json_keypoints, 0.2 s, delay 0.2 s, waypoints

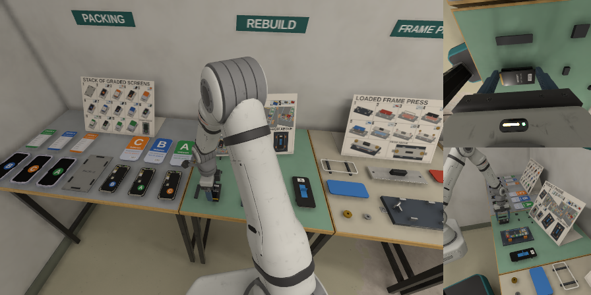R 498 108 32, -2 -8 -100, 96 -27 0, 79. Base. Camera 6 138 739, 72 -11 -69, -14 -99 0
{"arm": {"points": [500.2, 118.0, 151.1, 449.8, 121.4, 31.4, 545.6, 94.7, 31.6]}, "base": [0.0, 0.0, 0.000]}

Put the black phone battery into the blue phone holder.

{"arm": {"points": [497.6, 74.0, 168.7, 450.9, 48.9, 50.7, 541.5, 82.4, 47.3]}, "base": [-0.2, 0.0, 0.000]}
